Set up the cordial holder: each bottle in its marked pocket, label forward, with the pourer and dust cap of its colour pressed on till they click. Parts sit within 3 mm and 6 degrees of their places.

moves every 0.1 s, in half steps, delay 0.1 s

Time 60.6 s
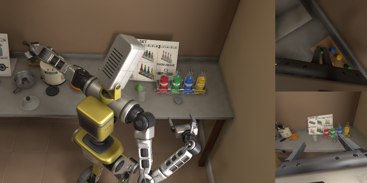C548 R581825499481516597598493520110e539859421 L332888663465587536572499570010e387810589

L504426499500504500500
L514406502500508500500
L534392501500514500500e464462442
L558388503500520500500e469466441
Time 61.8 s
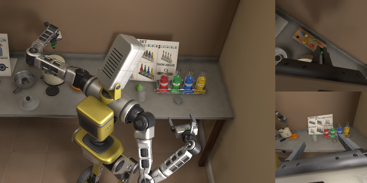C548 R581825499481516597598493520110e539859421 L380847664481586547593500537009e375793568

L639494490499530498500
L640494487499532498500
L637492484499532498500
L638492481500532500500
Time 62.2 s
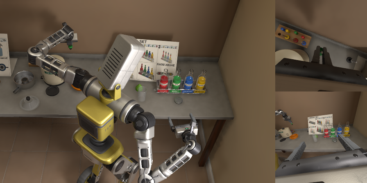C548 R581825499481516597598493520110e539860421 L410846662493586550599500515009e377795572

L636492479500532500500
L635492478499532498500
L635490475499532498500
L637490474500532500500
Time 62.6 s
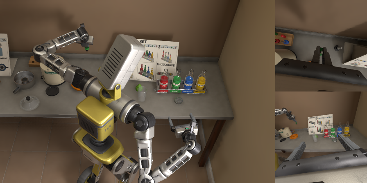C548 R581825499481516597598493520110e539860421 L440844657505587550600500491009e382800583

L635490475500532500500
L634492473500532500500e568534566
L635492471500532500500e578526563
L635490468500532500500e584526558
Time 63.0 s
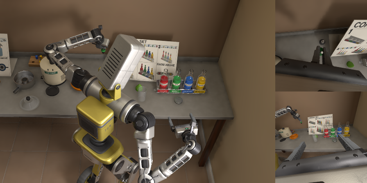C548 R581825499481516597598493520110e539859421 L469842651516587547594500467009e396809597

L634490466500532500500
L632490465502530499500
L631490463502530499500
L631490463499530498500
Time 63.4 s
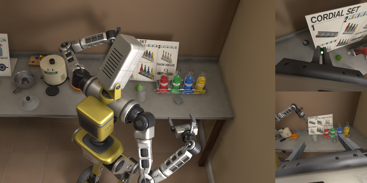C548 R581825499481516597598493520110e539859421 L499839644527587542584501446009e416814609

L632490460499530498500
L629490457500528500500
L628490453502528499500
L627490451502528499500
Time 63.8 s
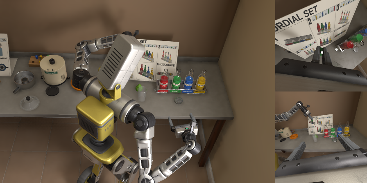C548 R581825499481516597598493520110e539859421 L527837635535587535570500429009e440815615

L626490450502526499500
L626490447499524498500
L625492445499524498500
L623494446502524499500
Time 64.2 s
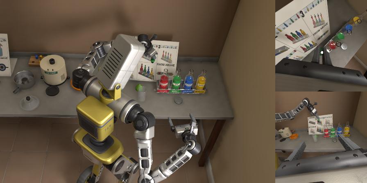C548 R581825499481516597598493520110e539859421 L555835624541587527555500416009e465813612

L617496451502520499500
L607498459500516497500
L581504474500510497500
L554508488
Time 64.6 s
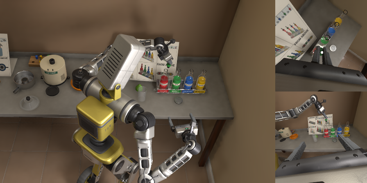C548 R581825499481516597598493520110e539859421 L580834613545587520541500409010e487809601

L527506499
hold
hold
hold
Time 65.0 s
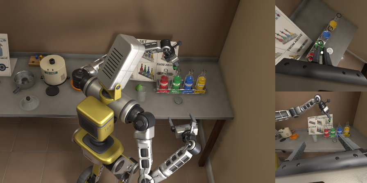C548 R581825499481516597598493520110e539859421 L588835612546586520539500408009e493807596

hold
hold
L515502506
L531506514
L542506518
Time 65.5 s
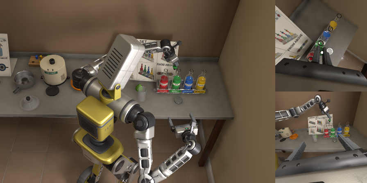C548 R581825499481516597598493520110e539859421 L589836613546586520540500408009e494807595

L539508518500500500500
L526516510
L512524506
L502528503
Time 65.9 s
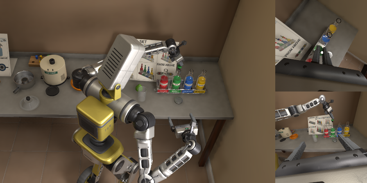C548 R581825499481516597598493520110e539859421 L596838615546587519539500408009e503804586

L500526500
L500524500
L500524500
L500522500
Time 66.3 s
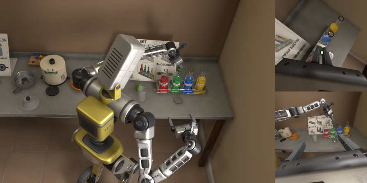C548 R581825499481516597598493520110e539859421 L597844616546587520540500408009e503807586

L500520500
L500518500
hold
hold
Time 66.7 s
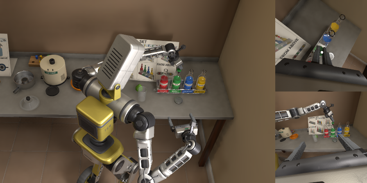C548 R581825498481516597598492520110e539859421 L597846616547586520540500408009e502808587

L500510500
L500504500498500501515
L500502500498500501506
L500500500500500500503
hold
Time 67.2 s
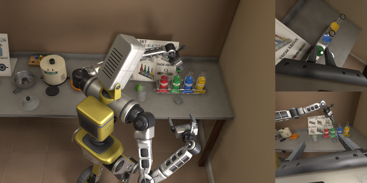C548 R581825499481516597598493520110e539860421 L597846616546587520540500408016e502808587

hold
hold
L498496501
L489478496
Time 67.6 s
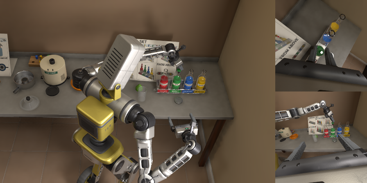C548 R581825499481516597598493520110e539859421 L597846616546586520540500408026e502808587

L474460493
L446452496500494500500
L420456505498486501500
L395478519498472501500
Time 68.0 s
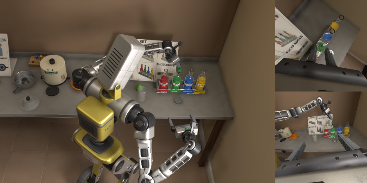C548 R581825499481516597598493520110e539859421 L589838615546586522543500409026e496807594

L377502531498460501500
L369518537498454501500
L368520540498450501500
L368522540500446503500
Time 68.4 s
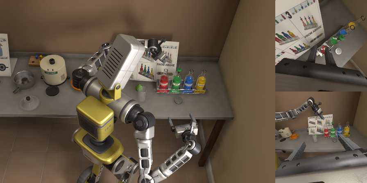C548 R581825499481516597598493520110e539859421 L562838621538586533567499426026e475811608

L368520540500444503500
L366518539498442501500
L366516539500442500500
L364514538501440502500
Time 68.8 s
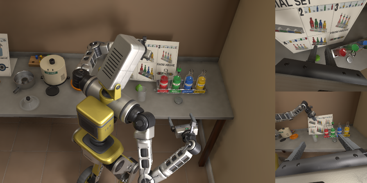C548 R581825499481516597598493520110e539859421 L537841629523587544589499454026e456814614

L364514538498438501500e418496503
L364512538498436501500e419476500
L363510536498436501500e415468496
L365510535498436501500e416470490
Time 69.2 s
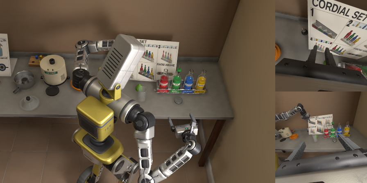C548 R581825499481516597598493520110e539860421 L504844638498586550600500504026e437813615

L365510532498436501500e426484484
L367508531500436500500e431494480
L368512530501436502500
L368514530500438503500
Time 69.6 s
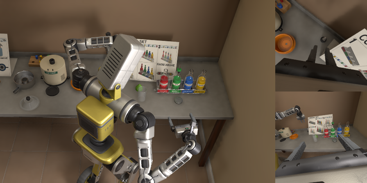C548 R581826499481516597598493520110e539859421 L475847645476587543587499550026e420809611

L368514530498438501500
L370518529500438500500
L371520527500440500500
L373524529500442500500
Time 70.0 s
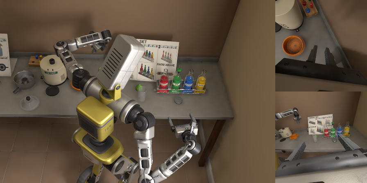C548 R581825499481516597598493520110e539860421 L450850650460587529559500581026e406810605

L374528528501444502500
L377534528501446502500
L379538527500448500500
L380544526500450500500
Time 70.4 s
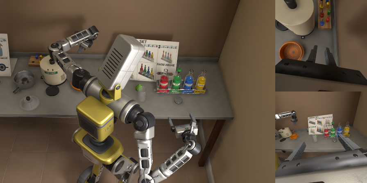C548 R581825499481516597598493520110e539860421 L419857657451587507515500599026e398809600

L385546525500452500500
L392546524501458502500
L405546521501466502500e516508510
L430540514500480500500e515504509
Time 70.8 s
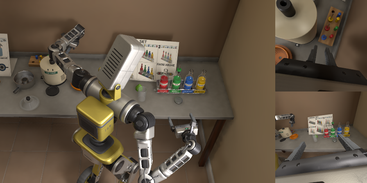C548 R581825499481516597598493520110e539860421 L394867662451587490480500598026e398811599

L456528509
L482516506501500502500
hold
L501500502
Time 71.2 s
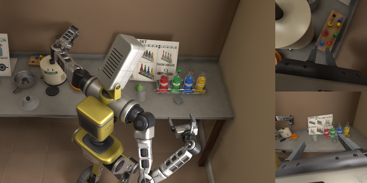C548 R581825499481516597598493520110e539859421 L386872664452586487474500596026e400812601

hold
hold
hold
L489520499
L476540496
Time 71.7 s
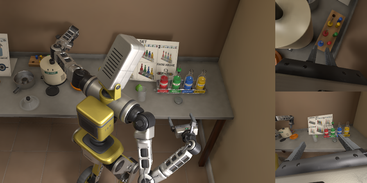C548 R581825499481516597598493520110e539859421 L386872664451586487474500597026e400812601

L469554493499500498500
L469554493
L472550494
L478542495
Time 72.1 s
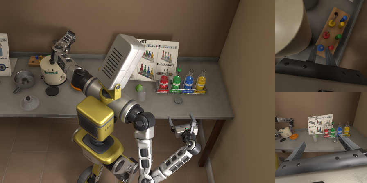C548 R581825499481516597598493520110e539859421 L379884662452587486474501597026e401815601

L486526496
L493510498
L497502500
hold
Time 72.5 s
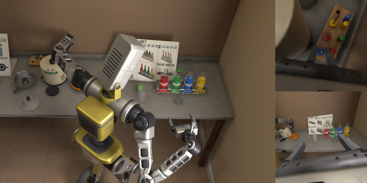C548 R581825499481516597598493520110e539859421 L376888662452587487474500597026e401817601

hold
L500500500500500500474
hold
hold
hold
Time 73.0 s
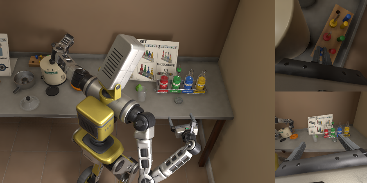C548 R581825499481516597598493520110e539859421 L376888662452587487474500597009e401817601

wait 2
L500480500
L503458500
L513438500502506499500
L530424502500514500500
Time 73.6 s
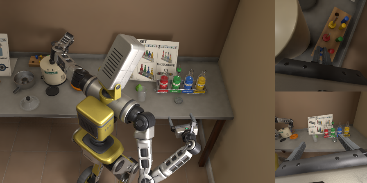C548 R581825499481516597598493520110e539859421 L376884662452587487474500597009e400815600

L554414504500528500500
L575410508500540500500
L587412508500548500500
L593418508498552501500
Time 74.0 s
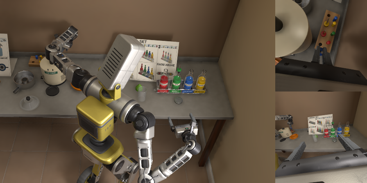C548 R581825499481516597598493520110e539859421 L387866663451587497494500600009e394809596

L599428509498556501500
L607434510500558500500
L611442509500558500500
L613448511499558498500
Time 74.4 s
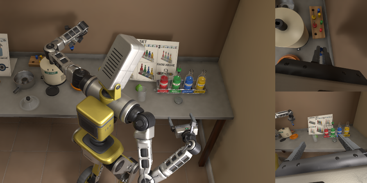C548 R581825499481516597598493520110e539859421 L409850665453587518535500594009e394807596

L614454509499558498500
L616458508500560500500
L619460508500560500500
L620458507500558500500e542492531
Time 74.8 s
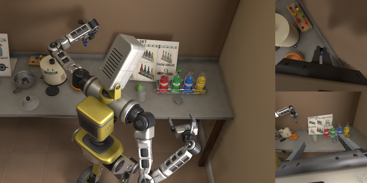C548 R581825499481516597598493520110e539859421 L434839666465587536572500570009e400807601

L622456506500558500500e546488530
L621452504500556500500e555488528
L619448506499554498500e561488529
L616446505500550497500e564480526
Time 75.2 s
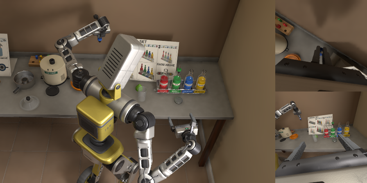C548 R581825499481516597598493520110e539859421 L460829668483587547595501533009e411805607

L606446503502544499500e563478522
L594450500502536499500
L570462501500524500500
L545476503500512500500
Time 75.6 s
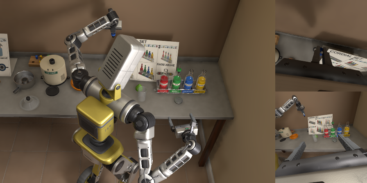C548 R581825499481516597598493520110e539860421 L483818668500587550600500500009e425801613

L521488501
hold
hold
hold
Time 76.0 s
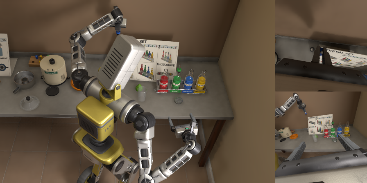C548 R581825499481516597598493520110e539860421 L490814669503587550600500494009e430799614

hold
B498500494
B497500482
B495500469
L504500499 B494500458
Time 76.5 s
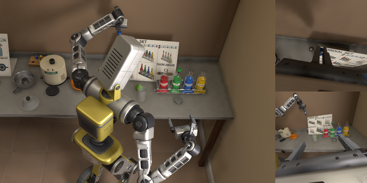C548 R581825496484516597598493518110e537860419 L493814668504587549600500492009e432799614

R500500497 B492500449
B491501440
L502498499 B490501432
B489501427
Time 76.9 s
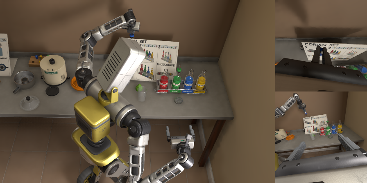C548 R578825478498516599600493503110e522860409 L517814661511587548597500477009e448799618

B488501425
B488501424
B489501425
R500500500 B490500429
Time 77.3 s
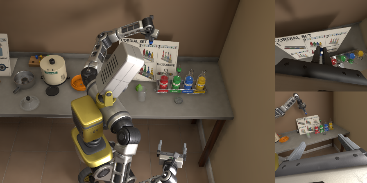C548 R567825453521516597598493480110e498860398 L550814645522587544590500456009e473799618

B490500435
B491500442
L498500501 B492501451
B494501462
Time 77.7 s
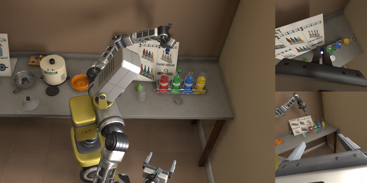C548 R554825433540516590592493461110e475860393 L575814625530587539579500439009e495799613

B496500473
R501500502 L498500501 B498500486
R502500503 L497500502
hold
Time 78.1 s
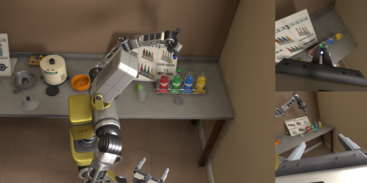C548 R547825425547516587588493453110e465860393 L584814615534587537574500432009e503799610

hold
hold
L502500499
hold
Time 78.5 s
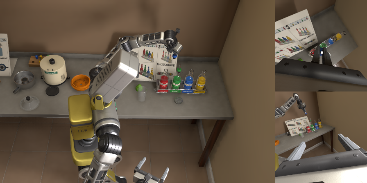C548 R547825426547516587588493453110e465860393 L584814615534587536574500432009e503799611

hold
hold
L520510497500508500500
L547522491500516500500
L576536486500528500500
